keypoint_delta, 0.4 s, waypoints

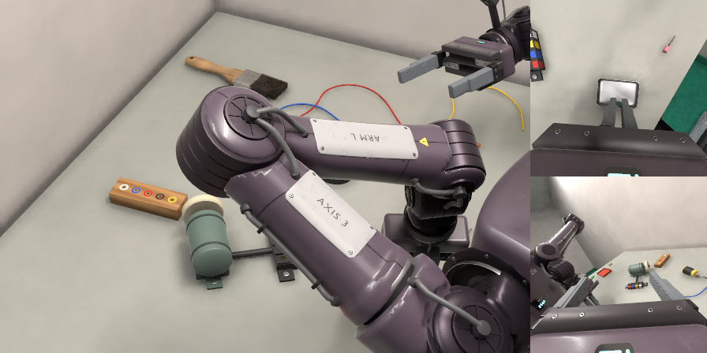R 254 756 1075, -84 7 -54, -48 35 80, 110. L 220 927 842, 1 97 22, 100 0 -4, 9. Base. Camera 1785, 0 66 75, 100 0 0

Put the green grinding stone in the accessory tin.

R500500500500500499500499499 L500516505495500500504500500 B500500500
